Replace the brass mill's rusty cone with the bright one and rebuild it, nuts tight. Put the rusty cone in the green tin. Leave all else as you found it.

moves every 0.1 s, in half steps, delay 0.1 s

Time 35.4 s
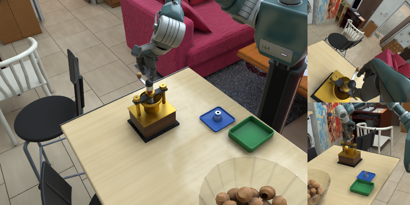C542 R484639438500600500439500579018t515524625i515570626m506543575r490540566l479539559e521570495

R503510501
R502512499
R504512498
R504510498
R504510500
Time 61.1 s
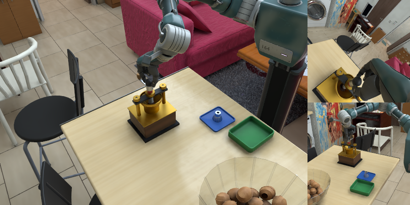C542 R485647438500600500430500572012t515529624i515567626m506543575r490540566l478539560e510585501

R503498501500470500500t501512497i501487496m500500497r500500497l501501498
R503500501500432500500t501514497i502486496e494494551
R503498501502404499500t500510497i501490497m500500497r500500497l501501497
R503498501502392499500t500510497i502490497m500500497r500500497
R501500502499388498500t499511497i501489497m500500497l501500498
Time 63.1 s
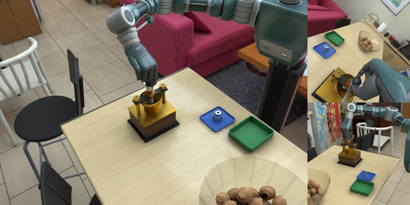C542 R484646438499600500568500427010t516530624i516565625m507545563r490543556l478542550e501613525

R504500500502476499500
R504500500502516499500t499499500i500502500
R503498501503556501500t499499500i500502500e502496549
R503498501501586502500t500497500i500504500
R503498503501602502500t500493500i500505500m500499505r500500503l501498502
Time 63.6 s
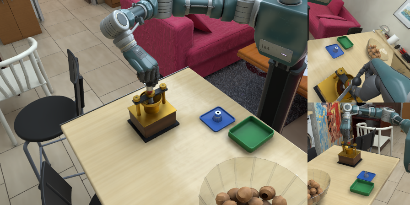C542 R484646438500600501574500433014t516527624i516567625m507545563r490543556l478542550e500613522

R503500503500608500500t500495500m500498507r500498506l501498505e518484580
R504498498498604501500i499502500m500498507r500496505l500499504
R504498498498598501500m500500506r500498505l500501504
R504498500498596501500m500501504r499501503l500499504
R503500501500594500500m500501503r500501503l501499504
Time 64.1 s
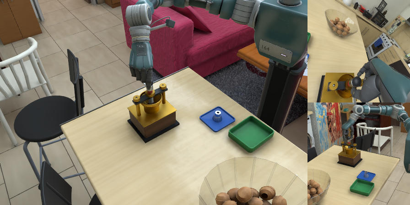C542 R484646438500600500492500400021t515521624i515572625m507542571r490540562l478540555e504609540

R504498498501594502500r500500502
R504498498501600502500e497464464
R504498498501604502500r500499501
R504498500501608502500
R504498500501612502500t499501500r500500501e494466408
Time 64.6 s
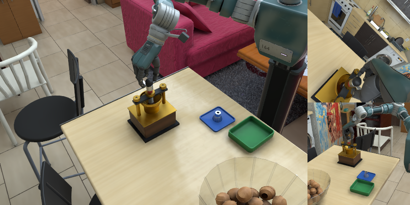C542 R485646439500600500418500443022t515521624i515572625m507543574r490540565l479539559e505601536

R504498498501614502500t500502500i501498500
R504498498503614501500t499500500i500501500e504472391
R506500499502612499500t500505500i500495500e516458394
R506500499502608499500t500510500i500490500e533438398
R504496500503590501500t500504500i500497500e533448417
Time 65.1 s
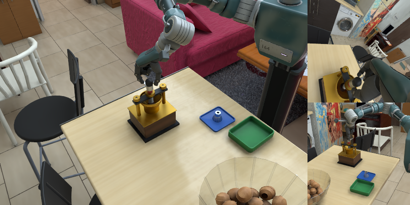C542 R485647438500600499408501540020t515523624i515571625m507543574r490540566l479539559e505592511

R504494500501564502500t501510498i501491498m500500498r500500497l500500498
R504498500500522500500t502514495i502485495m500500497e500510480
R503500501500484500500t502515495i502484495m500500497r500500497l501500497
R503498501500446500500t502511497i502487496m500500497r500500497
R503498501500414500500t501510498i502490498m500500497r500500497l501501498
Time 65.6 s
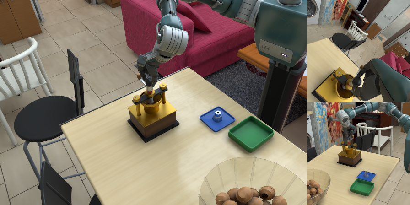C542 R485646438500600500431500573010t515529624i515565625m507543571r490540563l479539557e509586501

R501498502500396500500t500510498m500500497r500500497l500500498e490504586
R500498500500390500500m500500497r500500497l500500498
R500500500499388498500t499512497i501489497m500500497l500500498e493526602
R500500500499388498500t499514496i501487496m500500497r500501497l500501498
R502500499500390500500t500516495i502486495m500500497l500501498
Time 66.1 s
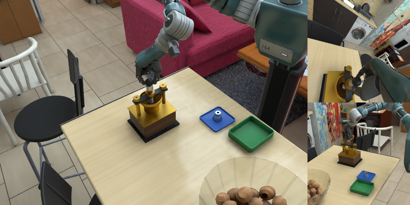C542 R485646439500600500400501491011t516529624i516565625m507544566r490540559l479540554e507589524

R502500499500394500500m500501498e501544576
R502500499499400498500t500517495i503485495m500501498r499501499l500501499
R502500499499406498500
R502500499499408498500
R504500498499410498500t499516495i502484495r500502499l500501499
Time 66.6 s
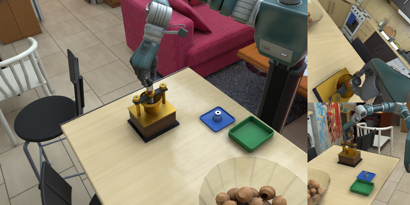C542 R485646439500600501448501414010t516529624i516565625m507545563r490542557l478541551e507599541

R504500498499410498500e482558484
R504500498499406498500
R504500498499398498500
R505500498499392498500
R505500498499392498500
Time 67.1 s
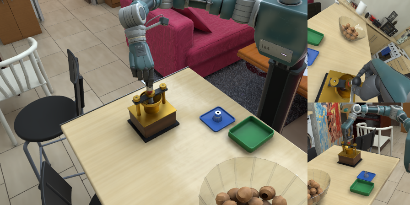C542 R484646438500600501530501405010t516530624i516565625m507545563r490543556l478542551e503610535

R505500498500404500500t500509498i501491498
R506500499500428500500t500501500i500499500
R506498499500456500500t500499500i500501500
R504500500503480501500t499499500i500502500
R504500500503494501500t499499500i500502500
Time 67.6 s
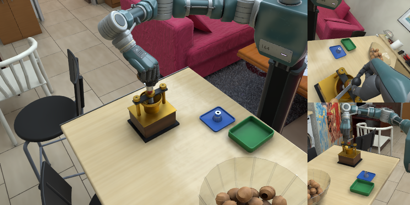C542 R484646438501600499586499449013t517528624i515565625m507545563r490543556l478542551e500613516

Rt499498500i500503500
Ri500501500
R502500499501506502500t499496500i500502500m500500501e502494504
R502500499501520502500i500503500m500499505r500499502l500499501e502494519
R503498501501546502500m500499506r500498506l501498505
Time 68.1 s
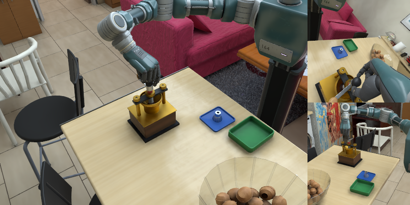C542 R484646438500600500586500450017t516525624i515568625m507545563r490543556l478542551e500613516

R503498503501580502500t500498500i500502500m499500506r500498504l500498504
R502498504500602500500i500501500m499500506r500498506l501498506e512496595
R503500503498608501500m500500505r500499505
R504498498499606503500m500500502l501500504
R504498498499600503500m500500502r500500502l500500502e517476547
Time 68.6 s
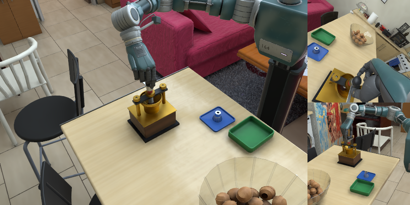C542 R484646439500600501533501405021t516522624i515572625m506543572r490540564l479539557e502611534

R502498499498596501500r500500501
R503498501500594500500r500500501
R504498500500594500500
R504500500501598502500
R504500500501604502500e495466454
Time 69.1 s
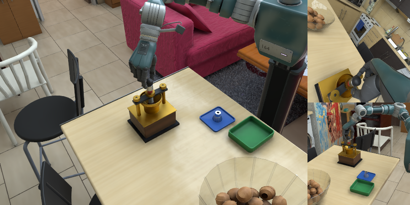C542 R484646439500600500448501414021t516521624i515572625m506543574r490540566l478539559e505605541

R504498498501608502500
R504496498501610502500
R504498498501612502500t500501500e497466401
R504500500501614502500t500507499i500495499m500500499r500500499l501500499
R506500499503614501500t499504500i499497500m500500501r499500500l501500500e512466394
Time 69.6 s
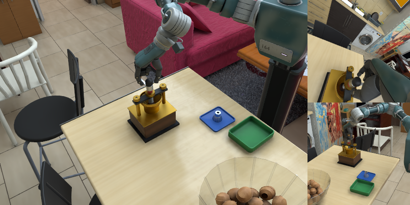C542 R485646439500600499400500494021t516521624i515572625m506543574r490540566l478539559e504596523

R506500499502610499500t500505500i500492500r500500501e528444396
R505496498502596499500i500492501m500500501r500500501l500500501e534442410
R506494499501572502500t500503500i500496500
R504498500500538500500t500501500i500501500
R504500500502502499500t500505499i501492498m500500499r500500499l500500499
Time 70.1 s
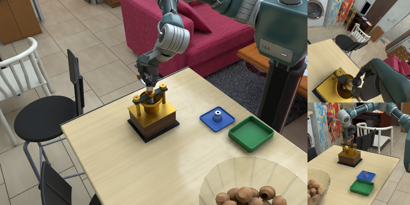C542 R485646438500600500432500574013t515527624i515566626m506543575r490540566l479539560e509586501

R505498502502470499500t501511497i502486496m500500497r500500497l500500497
R503498503500442500500t501511497l501500497
R503498501500426500500t500509498i501489497m500500497r500500497
R503498501500418500500t499510497i501488497m500500497r500500497l501501497
R502500499499416498500t499512496i502487496m500500497r500500497
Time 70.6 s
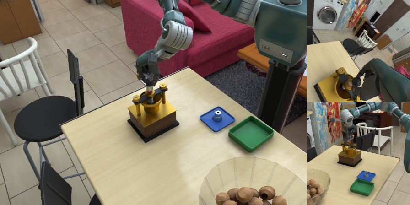C542 R485646439500600500413500550010t517529624i515564625m506543572r490540563l479539557e508586508

R503500501499416498500t499514496i503485495m500500497r500500497l500500498e493516578
R502498499500416500500t499515496i503483495m500500497r500500497l500500498
R502498499500416500500i502484495m500500497l500500498
R502500499499416498500m500500497r500501497l500501498e500530572
R503500501499418498500m500500497
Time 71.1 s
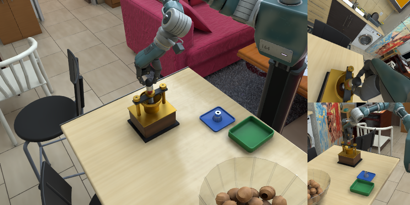C542 R485646438500600501403500476010t517529624i515564625m507544567r490540559l479540553e506591527

R503500501497418499500
R503500501497416499500t498515495m500501498r500501499l500501499
R503500501499416498500
R502500499499416498500e497530517
R502500499499416498500r499501499
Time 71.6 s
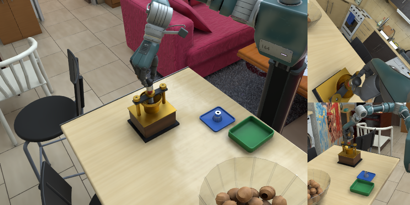C542 R485646438500600500446500416010t517529624i515564625m507544563r490541557l478541551e507600541

R502500499499416498500
R502500499499416498500
R502500499499416498500e485520461
R502500499499416498500
R504500498499416498500
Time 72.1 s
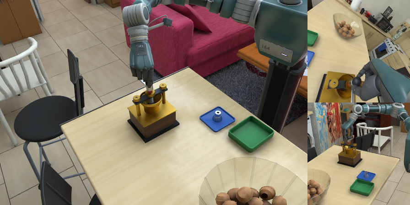C542 R484646438499600500519500402010t516529624i515564625m507545563r490542556l478541551e504606537

R504500498501418497500e487508427
R504498498501418497500
R504496498502428499500
R504496500499446498500
R504494500500468500500
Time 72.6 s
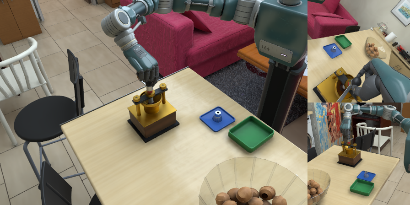C542 R484646438500600500579500439010t516529624i515564625m507545563r490542556l478541551e501608520

R504496500502486499500
Rt498510498i502488497r500501500
Rt498505499i502493498
hold
R504494498i501493498
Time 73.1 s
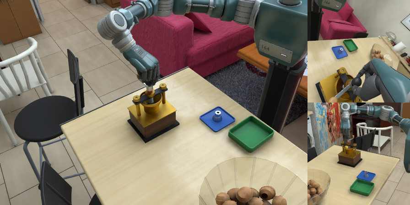C542 R484645438500600500587500451011t514528624i515564626m507545563r490543556l478541551e501609516

R502480499t500507498
R508470508
R518472520500504500500
R531488541500510500500e503496560
R544512559500520500500t502507498m500500501e507506595
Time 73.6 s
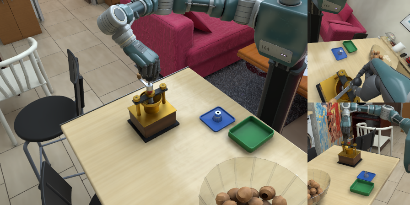C542 R486641440500600500587500450012t513528624i516564625m507545563r490543556l478541551e501607518

R551534571500530500500t502508498i501492498e515520616
R552550573500536500500e524532623
R551560569500538500500t501509498i501490497e532534617
R549570566500538500500t501508499i501492498m500501499e540536609
R547574562500540500500t501507499i501493499e545532596
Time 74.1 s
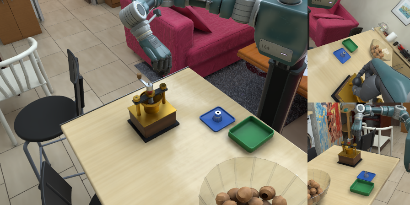C542 R498650458500600500570500429011t515528624i515564625m507544564r490543556l478541551e506612547

R544578559500540500500
R539584553500538500500t501509498i501491498
R534590546500538500500t501507498i501493497
R528592538500536500500
R522590530500534500500t500508498i501491498
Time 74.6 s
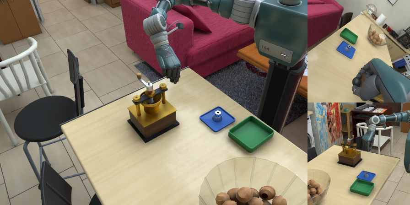C542 R508672472500600500540500409012t515528624i515564626m507545563r490543556l478541551e519621570

R515582519500526500500t500510497i501490497
R511568510500514500500t501512497i502488497
R506552504500506500500t501514496i502486496
R503538501t500508498i501492498
R503526501t500506499i500493499
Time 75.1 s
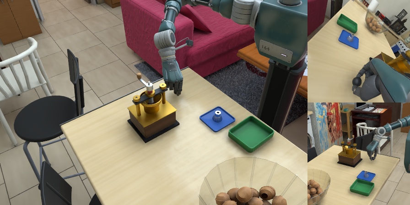C542 R511692477500600500522500402011t515529624i516564625m507545563r490543556l478541551e524624576

R503516501
R502506499t500504499i501496499
Rt500501500i500500499
Rt500500499i500501500
Rt500499499i500502500
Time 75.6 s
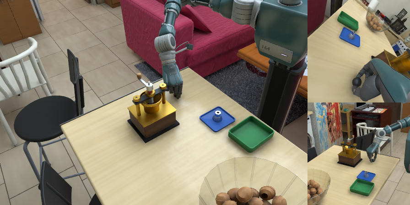C542 R511695477500600499522499402013t515527624i515564625m507545563r490543556l478541551e523625575

Rt500498500i500503500
Rt500498500i500504500
Rt500495501i499509501m500499504r500499502l500499502
Rt500493501i499510501m500499506r500500504l501498505
Rt500492501i499511501m500500506r500499504l500499504
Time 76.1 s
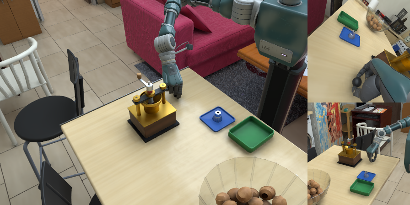C542 R511696477500600499521499402015t515525624i515566625m507545564r490543557l478541552e523625575

R504504500i500509501m500500506r500497504
Rt500494500m500499505r500498504l500500502
Rm500499504r500499505
R503498501
R504484500t500503500i500499500l501499503
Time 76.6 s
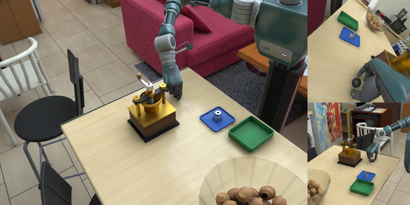C542 R511695477500600499521499402026t515517624i515573625m507544573r490540564l478540557e523625575

R504470498t501512499i501491499m500500499r500500499l501500501
R504460498t501518497i501483497m500500497r500500497l501501498
R503464501t500500501i500501500m500500501r500500501l500500501
R503476501t499494501r500500502
R502490499r500500502
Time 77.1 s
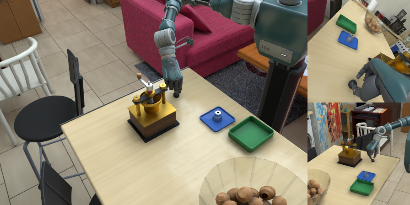C542 R511689477500600500522500402010t516529623i516565624m507543572r490540564l479540557e524624576

hold
R504498498t500499500
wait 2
Rt500499500i500501500
Rt500493502i501509502m499500510
Rt500483502i504520502m498507530
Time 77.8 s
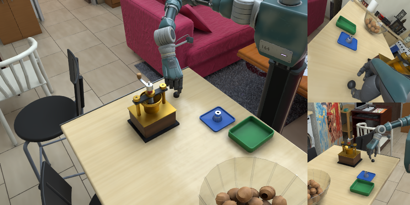C542 R511687477500600500522500402023t515521624i515573625m507544574r490540566l478539559e525624576

Rt501474499i506524500m499535546
Rt501478498i506520498m500555538
Rt500483497i505512497m502548519
Ri503507498m502527503
Rm501514500
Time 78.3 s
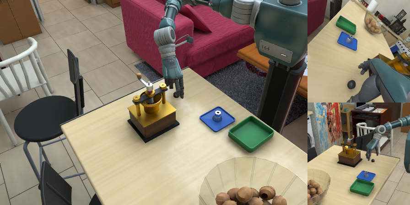C542 R511687477500600500522500402091t515491624i523602625m506592626r490540566l478539559e525624576

hold
hold
R502484499
R502466499501504502500t500507501i500494501m500498499
R500444496501512502500t500513501i500489501m500492499
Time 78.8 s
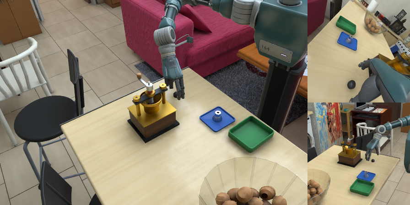C542 R511686477500600500522500402096t515488623i524606624m507606626r490540566l478539559e525624576

R496430491500522500500t500515501i500486501m500489500
R493426485500530500500t500513500i500488500m500487500
R492430482500536500500t500513500i500489500m500488500
R488434477500538500500t500514500i500489500m500488500
R483436472500540500500t500514500i500488500m500488500
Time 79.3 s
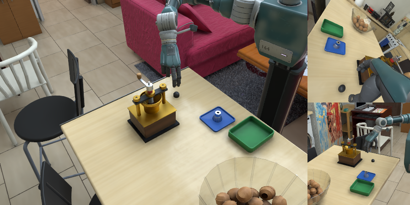C542 R509669474500600500501500400067t515507624i524587626m507590625r490540566l478539559e525623577

R482438469500540500500t500510500i500488500m500488500e476480471
R480440465500540500500t500502500i500495500m500489500e472476467
R478444461501538502500t500502500i500496500m500495500e467474460
R477448458501538502500t500499500m499500500e465470450
R473450455500540500500t500505499i499495499m500499499r500500499l501500499
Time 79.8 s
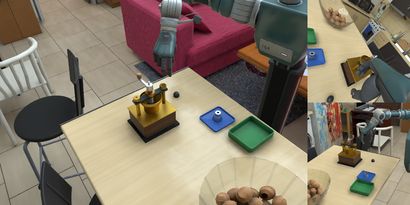C542 R503654466500600500465500406039t515520624i524574626m506574625r490540566l478539559e518618569

R473454455500540500500t500501500i500499500m500498500r500501500l501500500
R473458453501538502500t500504500i500498500r500500499
R471460449501538502500t501509498i500496499m500495499r500500498l500500498
R467464447501540502500t500499500i500501500m500499500r500500501l500500501
R467472447500540500500r500500501l500500501
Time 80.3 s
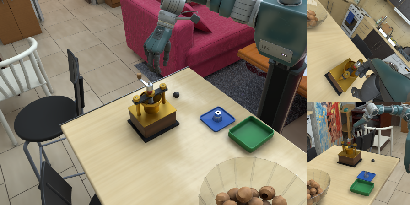C542 R495642454500600500435500424030t515525624i524569625m506571625r490540565l479539559e509609553

R466482443498534501500m500502501
R467492445499528503500
R475508459501518502500
R487520475501508502500
R496518491
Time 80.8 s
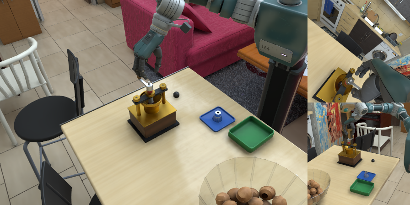C542 R486639440500600500416501445035t515522624i524571625m506572625r490540566l479539560e504603536

R501512497
hold
R504500500500500500500
hold
hold
R504514498
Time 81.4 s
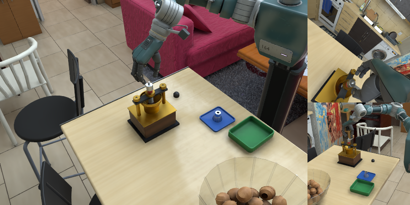C542 R485641439500600500416500446035t515522624i524571625m506572625r490540566l479539560e504604534

R503530497e498506501
R503538497
R504534498
R504524500
R503512501
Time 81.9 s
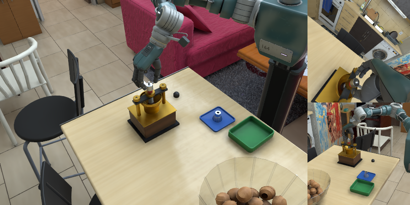C542 R485648438500600500416500446035t515522624i524571625m506572625r490540566l479539560e503606534

R503504501
hold
hold
Rt500503500i500497500m500497500
Rt500508500i500492500m500491500
Rt500507500i500494500m500494500
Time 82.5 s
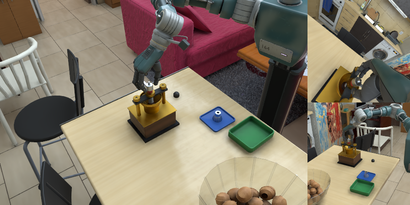C542 R485650438500600500416500446034t515522624i524571625m506571625r490540566l479539560e503606535

Rt501506499i500497499m500497499r500500499l500500499
Rt500501500i500498500m500498500r500500499l501500500
Rt500498500i500496500m500495500r499500500l501500500
Rr500500501l500500501
Rt500502500i500499500m500499500
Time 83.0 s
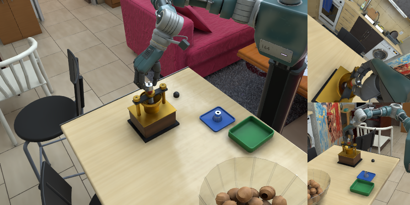C542 R485650438500600500416500446021t515528624i524564625m506564626r490540566l479539559e503606535

R504500500t501511498i499497499m500497498r500500498l500500498
Rt502518495i499494497m500493496r500500497
Rt502519494i499491497m499491496r500500497l501500497
Rt501513497i499493498m499492497r500500497l501501497
Rr500500497
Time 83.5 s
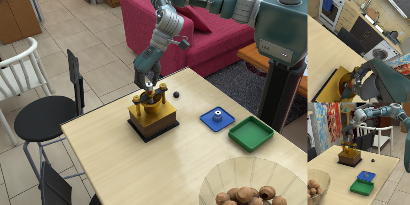C542 R485650438500600500416500446017t515530624i524562625m506563625r490540564l479539557e503607535

Rr500500497l500500498
Rr500500497l500500498
R504496500
R504484500t500513496m500493497r500501497l500501498
R504470498
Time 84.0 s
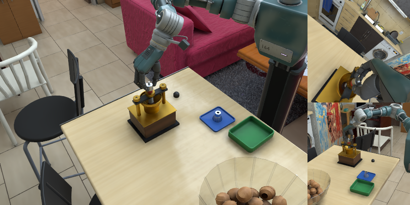C542 R485650438500600500416500446017t515530624i524562625m506562625r490540559l479540554e503606535

R504450498t500515496i499493498m500492497l500501498
R502442499t501513496i499494498m500493497r500501499
R491450504500498500500t501514496i499494498l500501499
R475474509500496500500t502516495i499493498m500491496r500501499
R453502517500488500500t502518494i499492498m500490496r499501499e503510521
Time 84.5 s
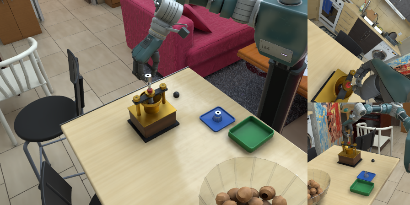C542 R484639439500600500416500446017t514530624i524561625m506563625r490541557l478541551e504603534

R435528522500478500500t502519494r499501499e503522531
R426548524500470500500i498492497r500501499e502534534
R426560524500464500500e501538526
R429570523498462501500e500538520
R434576523498462501500
